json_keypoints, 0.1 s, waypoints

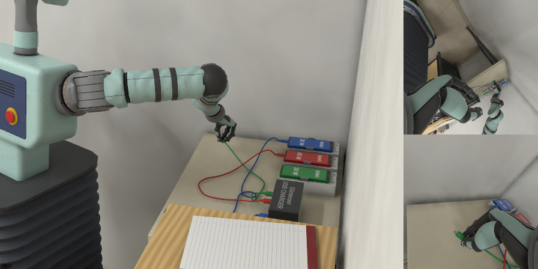R 580 -290 59, 7 25 -97, 83 -55 -8, 1, tips 12 30 105, 18 43 106, 4 44 105. L 390 71 194, 48 -82 31, 9 39 92, 22, tips 13 -22 104, 17 -56 106, 4 -57 105. Base. Camera -952 -1348 955, 72 54 -43, 61 -80 2
{"right": {"points": [571.6, -320.1, 174.9, 571.5, -284.6, 59.7, 588.9, -296.1, 58.1], "thumb": [12.1, 29.9, 104.9], "index": [17.6, 43.0, 105.7], "middle": [3.6, 43.8, 105.2]}, "left": {"points": [332.9, 169.9, 157.6, 391.8, 79.2, 213.7, 388.1, 62.7, 175.2], "thumb": [12.5, -21.9, 104.1], "index": [17.4, -56.3, 105.7], "middle": [3.5, -56.7, 105.3]}, "base": [0.0, 0.0, 0.000]}

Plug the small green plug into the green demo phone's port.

{"right": {"points": [560.8, -348.1, 177.5, 568.1, -295.1, 69.6, 582.9, -308.0, 66.1], "thumb": [15.8, 56.4, 92.2], "index": [15.9, 25.0, 96.8], "middle": [4.2, 35.1, 100.5]}, "left": {"points": [333.6, 169.6, 157.4, 392.0, 78.7, 213.6, 388.2, 62.2, 175.2], "thumb": [12.3, -21.6, 104.0], "index": [17.4, -56.0, 105.4], "middle": [3.5, -56.1, 105.7]}, "base": [-0.1, 0.0, 0.001]}
